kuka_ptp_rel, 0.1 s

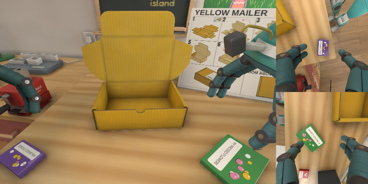R joints 55 60 -42 127 70 -92 66, 389 -179 105, 11 12 -99, 99 7 12, 101, tips 0 -60 147, 12 59 148, -12 58 148. L joints 114 79 -122 123 -73 46 -156, 362 231 104, -10 -23 -97, -90 43 -1, 85, tips 0 54 146, 12 -48 147, -12 -48 147. Torso joints 459. Base. Head 0 32. Camera 196 0 267, 85 0 -53, 0 -100 0

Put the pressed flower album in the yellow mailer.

R: PTP_REL {A1 1.35, A2 0.18, A3 -1.52, A4 0.11, A5 1.37, A6 -1.63, A7 -6.33}
R: GRIP(109.7)
L: PTP_REL {A1 -0.02, A2 0.00, A3 0.01, A4 -0.04, A5 0.03, A6 0.00, A7 -0.05}
L: GRIP(78.9)
L: SET_index({index_x 0.0, index_y 2.2, index_z 0.0})
L: SET_middle({middle_x 0.0, middle_y 2.2, middle_z 0.0})
